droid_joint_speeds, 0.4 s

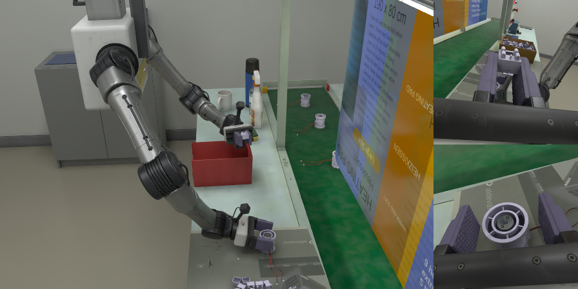R joints 42 55 -106 85 -54 -64 -36, 488 -414 808, 97 -12 -20, -12 -99 0, 74. L joints 33 11 -68 92 -25 13 -119, 434 -180 1028, 20 -96 19, -98 -21 0, 21. Torso joints 440. Base. Camera 327 -1498 1712, 1 88 -47, 100 -3 -4

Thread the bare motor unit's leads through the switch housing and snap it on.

[-0.02, 0.11, 0.00, 0.21, 0.02, -0.07, -0.10, 0.21, 0.00, 0.00, 0.00, 0.00, 0.00, 0.00, 0.00, 1.00, 0.000, 0.000, 0.000, 0.000]
